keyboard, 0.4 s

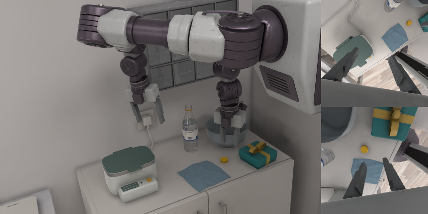R 202 701 1131, 0 100 0, 82 0 -57, 43. L -90 552 1099, 13 99 9, 90 -8 -43, 84. Camera 1607, -4 42 91, 100 10 0

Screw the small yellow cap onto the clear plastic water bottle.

R> a6 w10 e2 L> d30 f37 w20 i10 q1 l9
